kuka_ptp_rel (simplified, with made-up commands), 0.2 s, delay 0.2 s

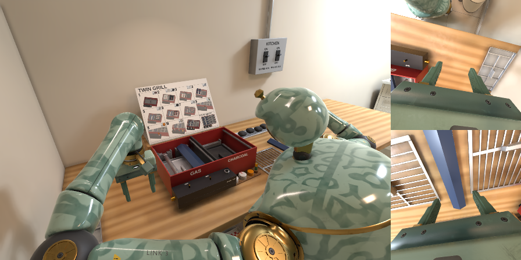R joints 145 117 -100 118 133 -135 69, 330 -568 94, 24 -6 -97, 31 95 1, 77. L joints 129 55 -87 108 159 -133 85, 477 262 191, 0 -2 -100, 35 94 -1, 63. Torso joints 193. Base. Camera 33 473 606, 63 -65 -43, -73 -68 -4

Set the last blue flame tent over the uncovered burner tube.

; hold
